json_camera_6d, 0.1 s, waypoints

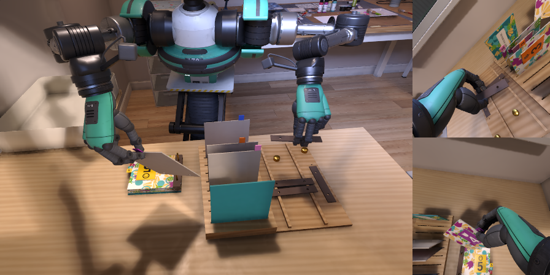R -140 29 508, 44 51 74, -25 86 -44, 0, tips 15 40 123, 24 52 125, 6 52 125, -10 42 56, -22 42 50. L 242 -1 654, 5 76 65, 6 -65 76, 17, tips 15 -30 124, 24 -62 125, 6 -63 125, -10 -42 56, -22 -42 51. Base. Camera 570, -3 -77 -64
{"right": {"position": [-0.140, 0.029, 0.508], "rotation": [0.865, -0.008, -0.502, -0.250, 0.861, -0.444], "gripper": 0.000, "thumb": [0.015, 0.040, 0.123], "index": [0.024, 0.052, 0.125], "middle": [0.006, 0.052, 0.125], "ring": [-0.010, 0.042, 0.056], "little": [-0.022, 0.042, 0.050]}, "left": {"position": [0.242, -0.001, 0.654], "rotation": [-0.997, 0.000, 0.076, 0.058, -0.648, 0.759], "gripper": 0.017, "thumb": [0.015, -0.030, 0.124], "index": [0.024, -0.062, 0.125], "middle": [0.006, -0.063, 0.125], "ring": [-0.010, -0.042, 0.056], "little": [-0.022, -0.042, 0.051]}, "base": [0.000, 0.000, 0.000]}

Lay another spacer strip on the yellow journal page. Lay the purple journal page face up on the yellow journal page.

{"right": {"position": [-0.166, 0.033, 0.525], "rotation": [0.755, 0.070, -0.652, -0.304, 0.918, -0.254], "gripper": 0.000, "thumb": [0.017, 0.056, 0.117], "index": [0.022, 0.045, 0.122], "middle": [0.006, 0.046, 0.122], "ring": [-0.010, 0.042, 0.057], "little": [-0.021, 0.041, 0.051]}, "left": {"position": [0.216, -0.041, 0.616], "rotation": [-0.955, -0.131, 0.267, 0.285, -0.654, 0.701], "gripper": 0.003, "thumb": [0.016, -0.043, 0.121], "index": [0.023, -0.055, 0.123], "middle": [0.006, -0.058, 0.123], "ring": [-0.010, -0.042, 0.056], "little": [-0.021, -0.041, 0.051]}, "base": [0.000, 0.000, 0.000]}
